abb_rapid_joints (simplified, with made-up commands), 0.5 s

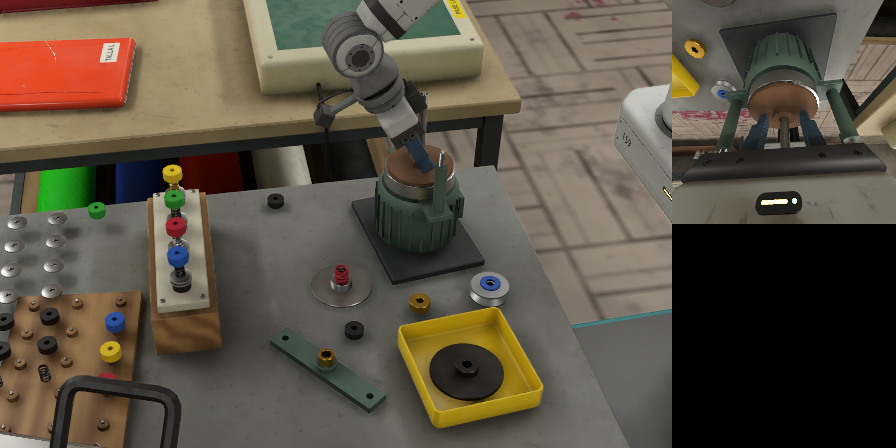R joints -4 40 89 0 79 0, 553 36 159, -47 -3 -88, 6 -100 0, 45. Torso joints 488. Base. Camera 920 1184 1020, -16 -75 -64, -98 21 0
MoveAbsJ [-4.0,40.1,88.8,0.4,78.9,0.2], v10, fine, tool0;
g_MoveTo 44.6;
Set_torso [488.2];
Set_base [0.0,0.0,0.0];

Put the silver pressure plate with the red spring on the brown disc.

MoveAbsJ [-3.9,36.4,87.1,0.3,84.4,0.2], v100, fine, tool0;
